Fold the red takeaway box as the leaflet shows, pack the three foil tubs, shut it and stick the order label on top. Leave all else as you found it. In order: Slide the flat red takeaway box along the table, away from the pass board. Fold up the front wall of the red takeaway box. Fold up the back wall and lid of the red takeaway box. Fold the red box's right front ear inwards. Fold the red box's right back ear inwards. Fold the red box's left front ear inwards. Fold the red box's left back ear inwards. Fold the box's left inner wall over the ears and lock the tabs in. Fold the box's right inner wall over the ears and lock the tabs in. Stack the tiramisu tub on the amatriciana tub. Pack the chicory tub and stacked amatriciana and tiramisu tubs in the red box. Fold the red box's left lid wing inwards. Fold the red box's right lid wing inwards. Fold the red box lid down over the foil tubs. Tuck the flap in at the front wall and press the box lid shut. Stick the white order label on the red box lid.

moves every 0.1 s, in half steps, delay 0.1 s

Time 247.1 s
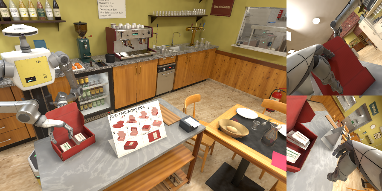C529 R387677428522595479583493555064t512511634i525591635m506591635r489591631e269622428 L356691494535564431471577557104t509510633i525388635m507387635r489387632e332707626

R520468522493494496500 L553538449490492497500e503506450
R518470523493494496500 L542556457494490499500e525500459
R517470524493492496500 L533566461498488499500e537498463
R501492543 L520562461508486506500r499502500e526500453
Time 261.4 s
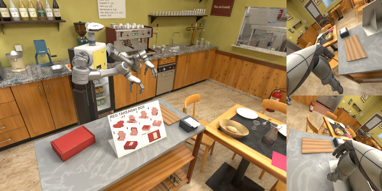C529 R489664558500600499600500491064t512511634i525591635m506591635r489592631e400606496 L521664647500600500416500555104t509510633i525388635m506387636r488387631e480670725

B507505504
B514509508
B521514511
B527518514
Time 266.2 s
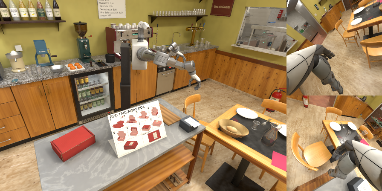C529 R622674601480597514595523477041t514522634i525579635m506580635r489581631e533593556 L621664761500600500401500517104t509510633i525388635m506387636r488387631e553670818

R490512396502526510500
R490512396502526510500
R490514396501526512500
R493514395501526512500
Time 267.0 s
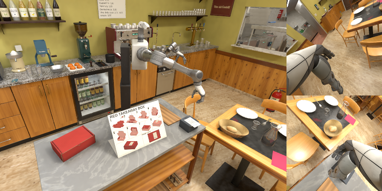C529 R618681556473592529574539445043t514521634i525580635m506580635r489581631e528592555 L621664761500600500401500517104t509510633i525388635m506387636r488387631e553670818

R492512397501526512500
R488512395501526512500
R490514396502526510500
R491512403502524510500
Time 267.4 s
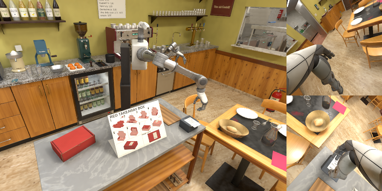C529 R616684533472588538558547434043t514521634i525580635m506580635r489581631e534596556 L621664761500600500401500517104t509510633i525388635m506387636r488387631e553671818

R494506441501514507500
R497500480
hold
R495496504
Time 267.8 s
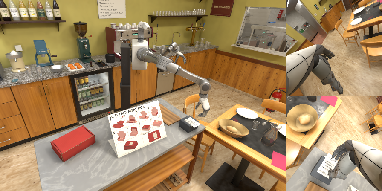C529 R615686520472586543548551429043t514521634i525580635m506580635r489581631e541602557 L622664761500600500401500517104t509510633i525388635m506387636r488387631e553671818

R496502498
R492522471
R491544446
R497572453
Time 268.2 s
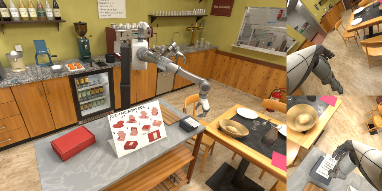C529 R615688517472586542548550428043t514521634i525580635m506580635r489581631e542604558 L621664762500600500401500517104t509510633i525388635m506387636r488387631e553671818

R503584477
R501556494
R497518501
R496496503
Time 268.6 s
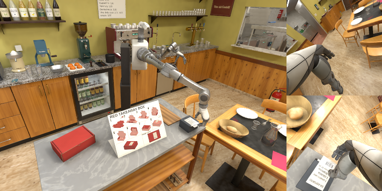C529 R615703510472586543548551429043t514521634i525580635m506580635r489581631e551618562 L622664761500600500401500517104t509510633i525388635m506387636r488387631e553671818

hold
R498500504
R498524504
R495546506
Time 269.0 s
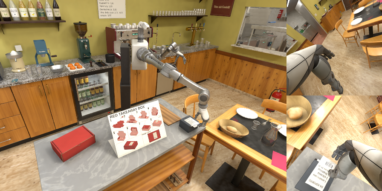C529 R615703510472586542548550428043t514521634i525580635m506580635r489581631e551618562 L621664761500600500401500517104t509510633i525388635m506387636r488387631e553671818

R492550512e512528513
R487538516
R481518524
R477504527
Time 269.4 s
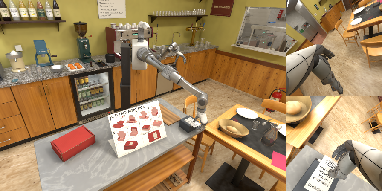C529 R614713512472586542548550428043t514521634i525580635m506580635r489581631e552623563 L622664761500600500401500517104t509510633i525388635m506387636r488387631e553670818

R484496519
hold
hold
R499498502
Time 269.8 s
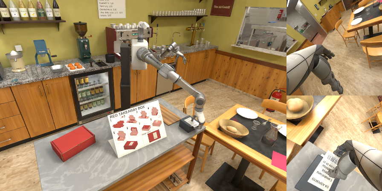C529 R611714515472587542548550428043t514521634i525580635m506580635r489581631e547619560 L621664761500600500401500517104t509510633i525388635m506387636r488387631e553670818

hold
hold
R496494503
R495494504
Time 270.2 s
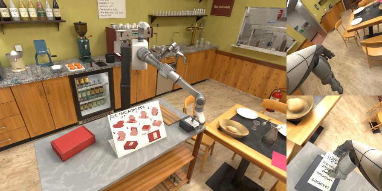C529 R611714515472586542548550428043t514521634i525580635m506580635r489581631e547619560 L621664761500600500401500517104t509510633i525388635m506387636r488387631e553670818

R498494504
hold
hold
hold
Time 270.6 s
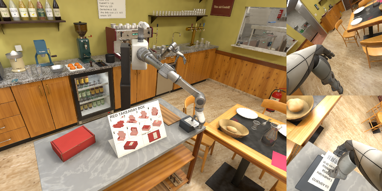C529 R611714515472586542548550428043t514521634i525580635m506580635r489581631e547618560 L621664761500600500401500517104t509510633i525388635m506387636r488387631e553670818

R497496501t500503500i500497500m500497500r500496500
Rt501504500i500496500m500495500r500495500
R500494500t501504500i500496500m500495500r500495500
R501494498t501504500i500496500m500495500r500495500
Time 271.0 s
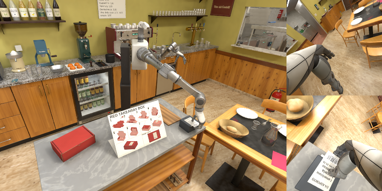C529 R611713515472586542548550428036t514524634i525577635m506576635r489577631e547618560 L621664761500600500401500517104t509510633i525388635m506387636r488387631e553670818

Ri500496500m500495500r500495500
R500496500t500503500i500496500m500495500r500495500
Rt500503500i500496500m500495500r500495500
R500494500t501503500i500496500m500495500r500495500
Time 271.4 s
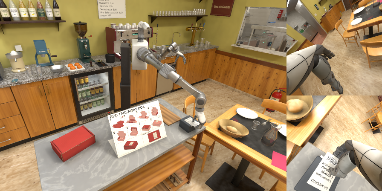C529 R612713514472586542548550428027t515528634i525572635m506570635r489571631e548619560 L621664761500600500401500517104t509510633i525388635m506387636r488387631e553670818

R500494500t501504500i500496500m500495500r500495500
R500496500i500496500m500495500r500495500
R498496499t501504500i500496500m500495500r500495500
R499494497t501504500i500496500m500495500r500495500
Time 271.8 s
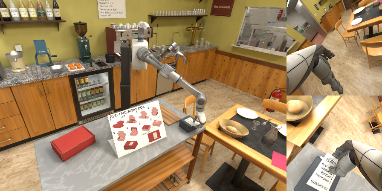C529 R613713514472586542548550428018t515532634i525567635m506564635r489564631e549620561 L621664761500600500401500517104t509510633i525388635m506387636r488387631e553670818

Ri500495500m500495500r500495500
R498496499t501504500i500495500m500495500r500495500
R498494499i500495500m500495500r500495500
R500494500t501504501i500495500
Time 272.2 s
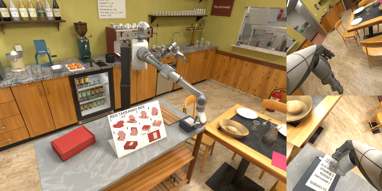C529 R613712513472586542548550428007t516536634i525562635m506558636r489558632e550620561 L621664761500600500401500517104t509510633i525388635m506387636r488387631e553670818

Rt501504501i500495500
Rt501504500i500495500
Rt501504500
Rt501507498i499497499m500497499r500496500
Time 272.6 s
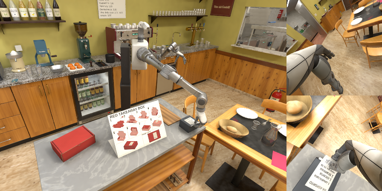C529 R613712513472586542548550428000t517540635i525556636m506556636r489556632e550621562 L621664761500600500401500517104t509510633i525388635m506387636r488387631e553670818

Rt501513495i499495497m500495498
Rt502518493i498492496m500494497
R499498502t502517494
Rt501517494m499494497
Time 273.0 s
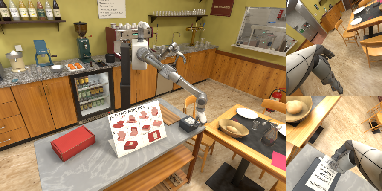C529 R613712513472586542548550428000t517542634i524555635m507554635r489552632e550621562 L621664761500600500401500517104t509510633i525388635m506387636r488387631e553670818

Rt501517494
Rt501517494
R499498502498500499500t501517494
Rt501517494
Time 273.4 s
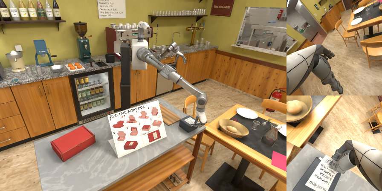C529 R613712513472586542548550428000t517542634i524555635m506554635r489552632e551621562 L621664761500600500401500517104t509510633i525388635m506387636r488387631e553670818

R498488504t501517494
R495470509t501517494
R491454513t501516494
R487444516t500516494
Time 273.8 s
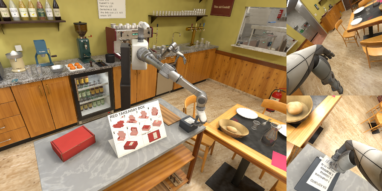C529 R613709514472587541548550428000t517542634i524555635m506554635r489552632e549618560 L622664761500600500401500517104t509510633i525388635m506387636r488387631e553670818

R486442520t500516494
R484440523t500516494m500494497
R483438525t500516494
R481434524t500516494
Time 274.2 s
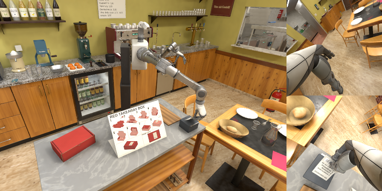C529 R610697518472587541549549428000t517542634i524555635m506554635r489552632e540607557 L621664761500600500401500517104t509510633i525388635m506387636r488387631e553670818

R486438540502494501500t500516494
R495448567501486498500t500516494
R506458590501480498500t500516494
R510464604501476498500t500516494
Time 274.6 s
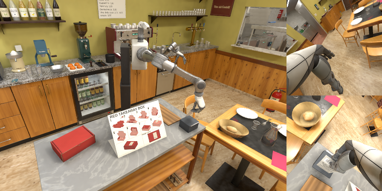C529 R609685528470587539554549431000t517542634i524555635m506554635r489552632e532597555 L621664761500600500401500517104t509510633i525388635m506387636r488387631e553670818

R512470609499474497500t499516494e492476503
R512472609499472497500t499516494
R513472610501472498500t499516494
R512472609501474498500t499516494
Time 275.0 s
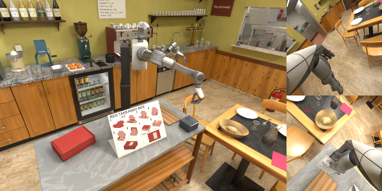C529 R612679551465588531567547442000t517542634i524555635m506554635r489552632e528591555 L621664761500600500401500517104t509510633i525388635m506387636r488387631e553671818

R512472609502474496500t499516494i499494497
R512472609502472496500t499516494
R513472610501472498500t499516495i499494498
R511474611501474498500t499515495
